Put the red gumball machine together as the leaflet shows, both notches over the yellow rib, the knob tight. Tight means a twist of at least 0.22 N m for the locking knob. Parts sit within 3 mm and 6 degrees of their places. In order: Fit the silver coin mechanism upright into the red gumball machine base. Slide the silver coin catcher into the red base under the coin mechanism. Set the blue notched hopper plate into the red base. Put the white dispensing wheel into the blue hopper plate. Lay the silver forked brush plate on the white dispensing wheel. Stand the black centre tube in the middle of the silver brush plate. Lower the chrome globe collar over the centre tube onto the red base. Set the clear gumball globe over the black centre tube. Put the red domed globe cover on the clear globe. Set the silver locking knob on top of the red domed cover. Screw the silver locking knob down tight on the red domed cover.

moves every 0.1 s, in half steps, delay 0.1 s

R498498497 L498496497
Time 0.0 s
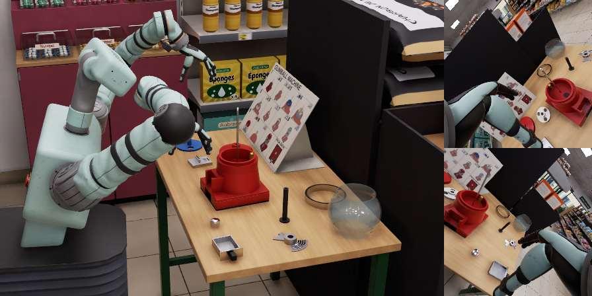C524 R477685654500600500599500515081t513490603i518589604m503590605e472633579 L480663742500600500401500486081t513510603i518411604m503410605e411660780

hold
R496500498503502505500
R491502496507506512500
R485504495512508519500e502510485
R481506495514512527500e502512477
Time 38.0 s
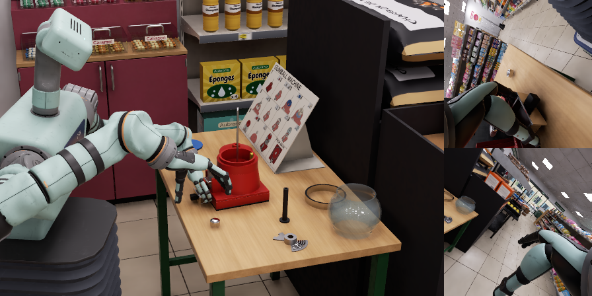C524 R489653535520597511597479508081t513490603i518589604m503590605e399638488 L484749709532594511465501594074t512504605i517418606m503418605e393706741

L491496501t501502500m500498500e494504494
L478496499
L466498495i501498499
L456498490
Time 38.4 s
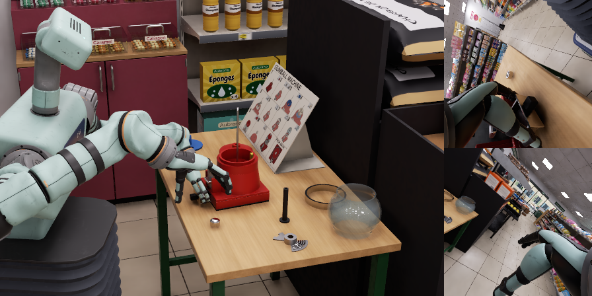C524 R489653535520597511597479508081t513490603i518589604m503590605e399637488 L481749709532594511465501594079t513507604i517416606m503414605e391706740

L457498496
L469498514
L486498527i500497499
L501498528
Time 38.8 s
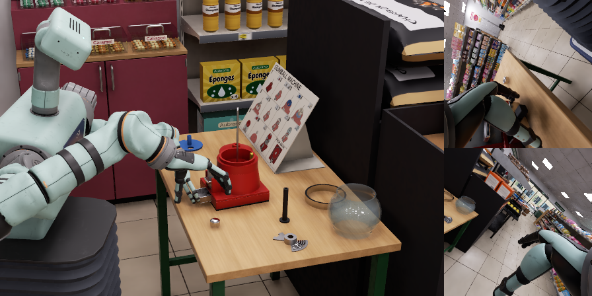C524 R489653535520597511597479508081t513490603i518589604m503590605e399637488 L474749710533594511465501594079t513507604i518418606m503414605e383704740

L513498520
L523498514
L526498512
L524496509
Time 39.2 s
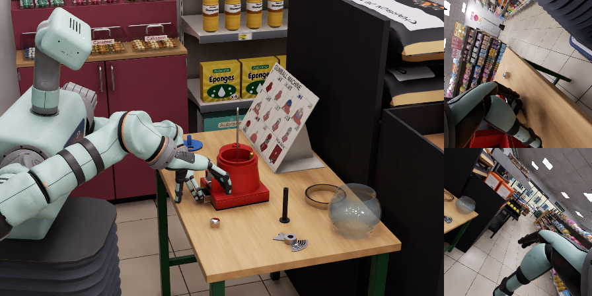C524 R489653535520597511597479508081t513490603i518589604m503590605e399638488 L477749715532594511465501594079t513507604i518418606m503414605e385703741

L519496507m500501500
L515498505
L509498504
L504496502
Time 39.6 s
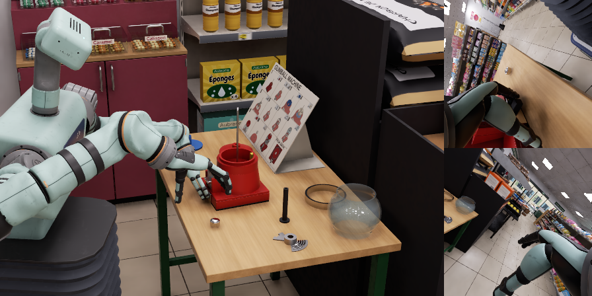C524 R489653535520597511597479508081t513490603i518589604m503590605e399637488 L481749716532594511465501594078t513507604i518418606m504415605e390704742

hold
hold
L486484497500498500500t500494500i500500499m498506500e486498499
L468470494498494501500t500489500i500506499m498511500
L451456500495476508500t500488500i500506499m500512500
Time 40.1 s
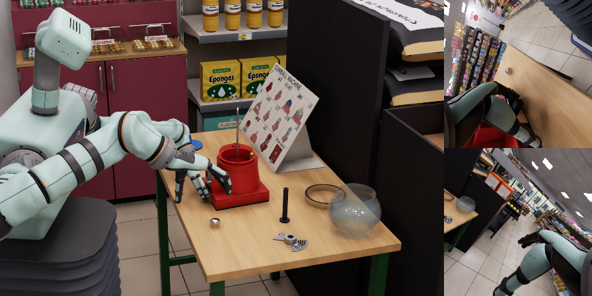C524 R489653535520597511597479508081t513490603i518589604m503590605e399638488 L481748716532594511465501594076t513506605i518418606m504416605e389703742

L443448514491458512500t500489499i500505498m500512500
L445452541488450515500t500489500i500507499m500512500
L456462569487446513500t500487500i500511500m500512500e444466501
L468470590486446511500t500495500i500512500m500505500e457474498
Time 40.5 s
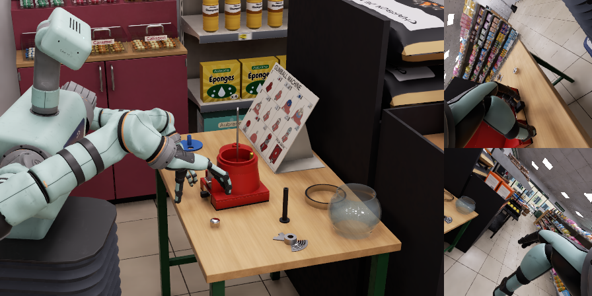C524 R489653535520597511597479508081t513490603i518589604m503590605e399637488 L469738720522597513441502581050t513491604i518426605m503431605e377695744

L479478602484446512500t500497500i500510500m500505500e468476501
L484482608483446510500t500497500i500505500
L488486611484446508500i500503500m500502500
L491488611483444506500t500499500
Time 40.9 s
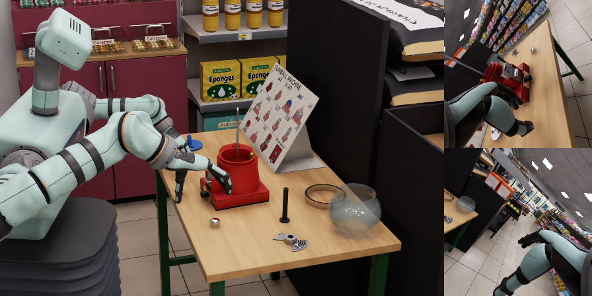C524 R489653535520597511597479508081t513490603i518589604m503590605e399638488 L464734741509599507414504551033t513485605i517439605m503439605e369689744

L495490614482444504500t500494499i500505499m500502499
L499492613482442502500t500499500i501500500m500500501
L501496612483442499500i500499500m500500501
L501498612482444497500m500499500
